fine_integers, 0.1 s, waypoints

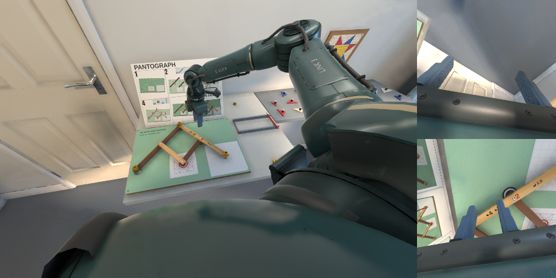R 527 -286 93, 0 0 -100, -99 15 0, 36. L 415 379 329, 0 0 -100, 0 100 0, 110. Base. Head -35 49. Camera 94 -44 534, 54 -37 -75, -57 -82 0
52708,-28563,9258,-20410,23814,-20,3570,41497,37891,32933,-21,31386,19,11000,0,0,0,-6044,8510

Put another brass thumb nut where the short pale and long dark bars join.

50472,-30707,9195,-23367,21080,35,3570,41489,37886,32993,-28,31416,0,11000,-60,-31,0,-6043,8507
